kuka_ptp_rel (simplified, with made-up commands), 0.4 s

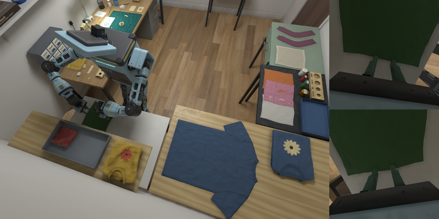R joints 93 46 -117 106 76 -58 -32, 397 -235 49, -1 5 -100, 99 11 0, 36. L joints 78 15 -99 96 66 -75 2, 367 -2 50, 0 -6 -100, -99 -10 1, 36. Torso joints 502. Base. Camera 686 805 1382, -39 -24 -89, -41 91 -7

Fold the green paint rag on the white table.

R: PTP_REL {A1 -3.18, A2 -0.94, A3 -1.06, A4 -3.16, A5 -1.85, A6 3.04, A7 -0.65}
L: PTP_REL {A1 -2.79, A2 -1.27, A3 -1.32, A4 -3.95, A5 -2.08, A6 2.57, A7 -1.60}
